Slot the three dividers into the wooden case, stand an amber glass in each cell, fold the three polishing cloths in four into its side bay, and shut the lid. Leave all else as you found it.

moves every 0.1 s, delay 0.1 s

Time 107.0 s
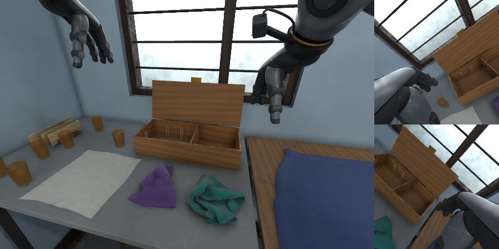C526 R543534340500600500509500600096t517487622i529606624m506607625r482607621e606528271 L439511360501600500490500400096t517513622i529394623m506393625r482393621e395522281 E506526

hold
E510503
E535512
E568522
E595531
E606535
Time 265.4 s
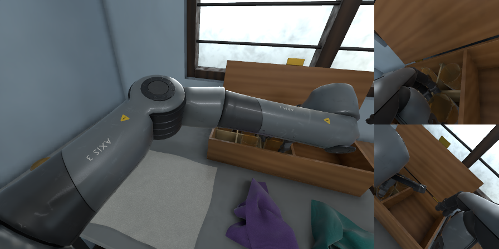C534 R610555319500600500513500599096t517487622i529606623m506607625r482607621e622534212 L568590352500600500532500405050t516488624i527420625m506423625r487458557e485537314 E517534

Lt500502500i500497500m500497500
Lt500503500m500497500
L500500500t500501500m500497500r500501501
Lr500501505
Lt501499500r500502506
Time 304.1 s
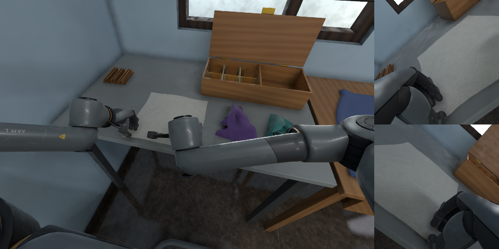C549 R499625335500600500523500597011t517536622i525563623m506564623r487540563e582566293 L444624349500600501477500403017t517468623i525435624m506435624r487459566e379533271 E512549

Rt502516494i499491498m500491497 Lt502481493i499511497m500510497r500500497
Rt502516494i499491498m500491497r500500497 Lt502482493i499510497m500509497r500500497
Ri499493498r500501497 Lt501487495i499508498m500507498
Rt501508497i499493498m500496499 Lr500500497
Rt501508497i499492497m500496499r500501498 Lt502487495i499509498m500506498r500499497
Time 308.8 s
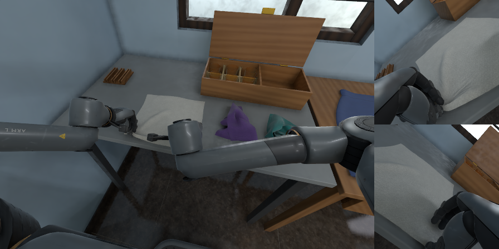C549 R499624336501600505523495597032t516522623i526570625m506570625r487540567e582567293 L444624349500600500477500403000t517457621i524442625m506446623r486457556e379533271 E512549

Rt501507499
Rt501510498i500495499m500495499r500500497
Rt501510498i500495499m500495498r500500497
R500502500t502516496i499492498m500492497r500500497
Rt501514496i499492498m500493498r500500497
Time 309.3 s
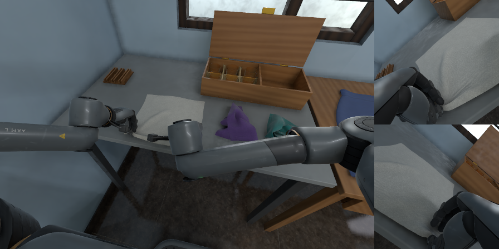C549 R499625335501600505523495597009t518537620i525562623m506562622r487540562e582567293 L444624349500600500477500403000t517457621i524442625m506446623r486457556e379533271 E512549

Rt501508498r500500497
Rt500503500m500497500
Rt500502500i500497500r500501497
Rt500505499i500495499m500496499
Rt501509497i499492498m500493498
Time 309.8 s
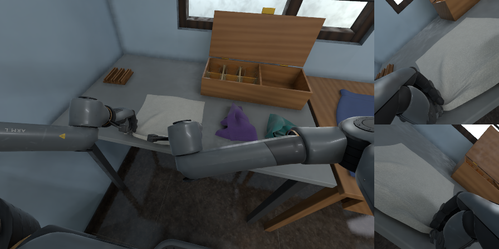C549 R499625335501600505523495597000t518542620i525559623m506558622r487541557e582567293 L444624349500600500477500403000t517457621i524442625m506446623r486457556e379533271 E512549

Rt501512495i499491497m500492497r500501499
Rt501514495i499489497m500491497
Rt501515494i499488496r500501499
Rm500491497
Rt501516493i499487495m500490496
hold
Rt501517493
hold
Ri499486496
Ri499486495m500490495
Rt501518492i499485495
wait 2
R500499500m500490495 L500497501
R501495501 L500494501
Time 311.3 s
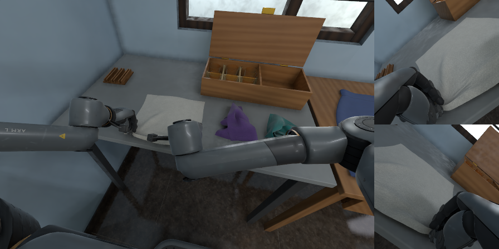C549 R499625336501600505523495597000t518542621i525558625m506555623r486543556e582567293 L444624349500600500477500403000t517457621i524442625m506446623r486457556e379533271 E512549

R501491502 L500491502
R501488502i499485494 L500489502
R501487503 L500488503
R501485504 L501487504
R501484506m500490495e500489502 L502485506
